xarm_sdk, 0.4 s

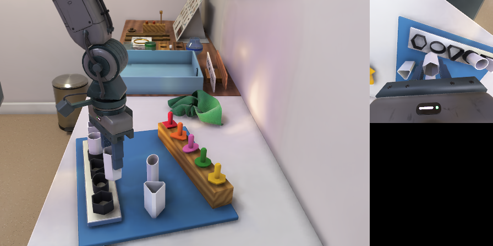R 450 -162 117, -1 0 -100, -39 92 1, 35. Base. Camera 427 -801 552, 24 84 -48, 97 -26 3
arm.set_servo_cartesian([449.8, -161.6, 117.2, 179.6, -0.2, -157.3])
arm.set_gripper_position(268)
base.move(0.0, 0.0, 0.0)

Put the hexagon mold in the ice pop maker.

arm.set_servo_cartesian([421.0, -209.5, 113.8, 179.6, -0.2, -149.4])
arm.set_gripper_position(232)
